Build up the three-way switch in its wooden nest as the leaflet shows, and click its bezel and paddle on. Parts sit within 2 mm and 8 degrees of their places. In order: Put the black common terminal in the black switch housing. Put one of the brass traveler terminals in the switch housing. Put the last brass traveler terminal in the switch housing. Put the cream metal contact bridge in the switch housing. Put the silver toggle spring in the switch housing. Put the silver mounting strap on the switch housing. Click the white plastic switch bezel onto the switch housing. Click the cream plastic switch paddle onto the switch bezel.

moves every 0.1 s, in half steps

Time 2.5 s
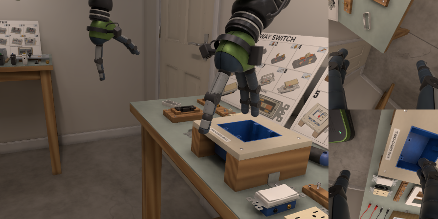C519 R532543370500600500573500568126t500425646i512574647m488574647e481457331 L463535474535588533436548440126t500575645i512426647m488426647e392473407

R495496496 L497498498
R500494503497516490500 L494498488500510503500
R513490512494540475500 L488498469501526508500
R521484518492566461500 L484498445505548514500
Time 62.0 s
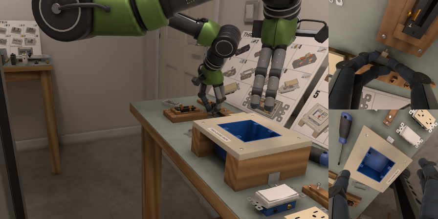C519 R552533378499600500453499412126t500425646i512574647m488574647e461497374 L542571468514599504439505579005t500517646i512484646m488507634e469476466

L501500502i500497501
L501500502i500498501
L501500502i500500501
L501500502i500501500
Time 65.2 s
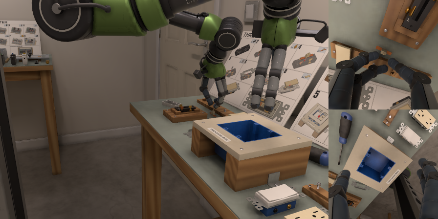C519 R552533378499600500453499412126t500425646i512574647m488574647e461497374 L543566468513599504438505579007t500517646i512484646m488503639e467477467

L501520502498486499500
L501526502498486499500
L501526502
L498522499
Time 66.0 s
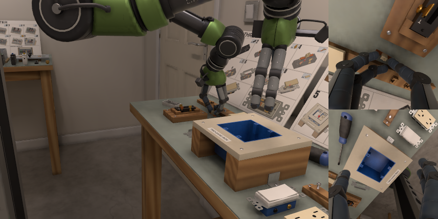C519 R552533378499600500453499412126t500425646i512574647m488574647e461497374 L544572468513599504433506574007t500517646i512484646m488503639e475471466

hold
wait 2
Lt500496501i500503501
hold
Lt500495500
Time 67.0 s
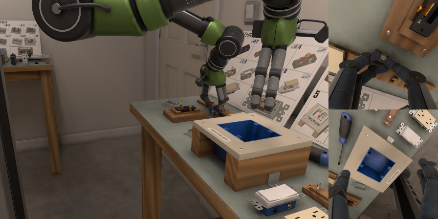C519 R552533378499600500453499412126t500425646i512574647m488574647e461497374 L544572468513599504433506574000t500510646i512487647m488502639e475471466

hold
Lt500496498
Lt500497498
Lt500498498i500506498
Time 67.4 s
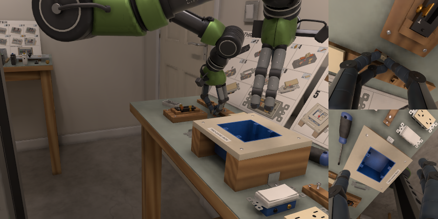C519 R552533378499600500453499412126t500425646i512574647m488574647e461497374 L544572468513599504433506574000t500510646i512487648m488502639e475471466

Li500507497
hold
hold
hold
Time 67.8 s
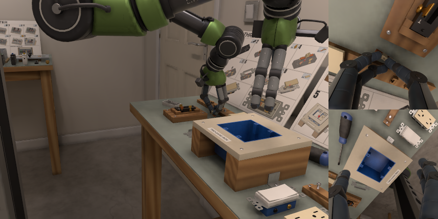C519 R552533378499600500453499412126t500425646i512574647m488574647e461497374 L544572468513599504433506574000t500511645i512489647m488502639e475471466

hold
hold
L498496501
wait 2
L496486501
L496476501500502500500
L493468502499512504500
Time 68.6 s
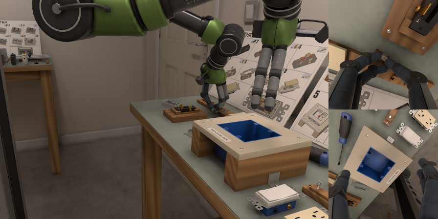C519 R552533378499600500453499412126t500425646i512574647m488574647e461497374 L544570468513599504434506575000t500511645i512489647m488502639e473472466

L491462502498526508500
L489456501497542512500
L484450498496554513500
L473448492494566515500
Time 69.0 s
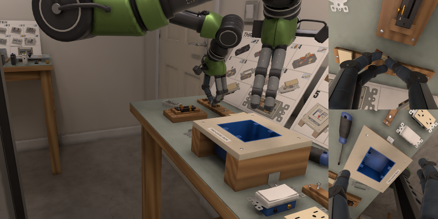C519 R552533378499600500453499412126t500425646i512574647m488574647e461497374 L543563468508600500451504587000t500511645i512489647m488502639e467477467

L461450489494576515500
L444460484494586515500
L431470481494592515500
L422484480494596513500
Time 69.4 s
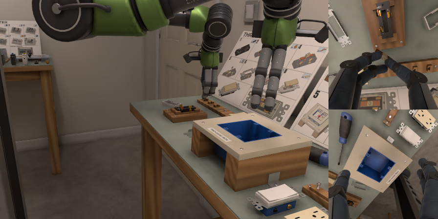C519 R552533378499600500453499412126t500425646i512574647m488574647e461497374 L535557465498600495494505600000t500511645i512489647m488502639e455486468

L420492480495598509500
L424502481495596505500
L432508483496588501500
L447516487494574498500
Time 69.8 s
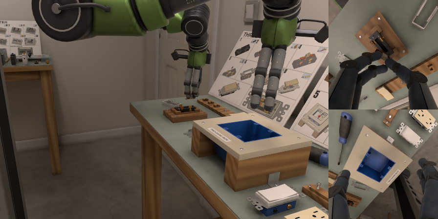C519 R552533378499600500453499412126t500425646i512574647m488574647e461497374 L523558462492600494542508590000t500511645i512489647m488502639e438493470

L461520491493560496500
L476524495495540496500
L486526498
L494520500
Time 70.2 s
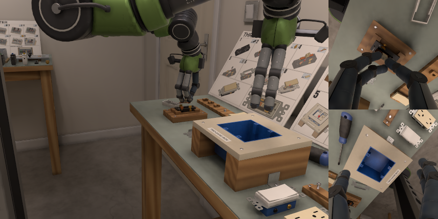C519 R552533378499600500453499412126t500425646i512574647m488574647e461497374 L520561461492600494561510579000t500511645i512489647m488502639e430495472

L498512499498502499500
L498504499
hold
hold
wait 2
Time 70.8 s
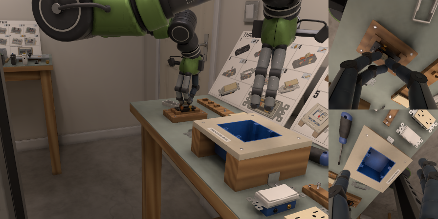C519 R552533378499600500453499412126t500425646i512574647m488574647e461497374 L520562461492599493561510578000t500511645i512489647m488502639e430495472

hold
L500500500
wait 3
L498502501
hold
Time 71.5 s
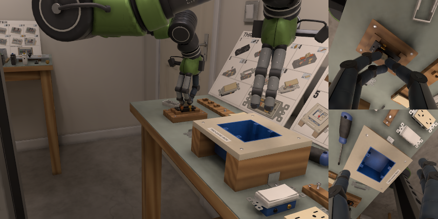C519 R552533378499600500453499412126t500425646i512574647m488574647e461497374 L520563461492599493561510578000t500511645i512489647m488502639e430495472

L498504501
L498506501
L498506501
hold
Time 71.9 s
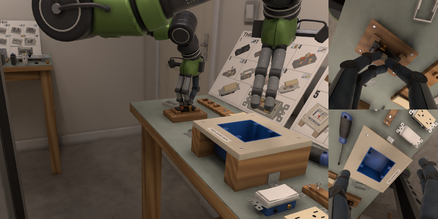C519 R552533378499600500453499412126t500425646i512574647m488574647e461497374 L520564461492599493561510578000t500511645i512489647m488502639e430495472

L499502502
L501502502501500498500
L499502502502500494500
L498500501505500489500
